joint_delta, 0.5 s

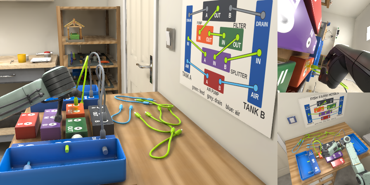R joints 6 8 105 80 -100 -137, 537 198 109, 58 72 -39, -74 66 13, 6, tips 22 38 128, 24 74 130, 8 52 90, -13 49 79. Torso joints 699. Base. Camera 532 -835 371, 22 94 -25, 97 -23 0

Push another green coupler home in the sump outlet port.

R530502564527462562500t500499500i500500500m500500500r500500500 B500500500
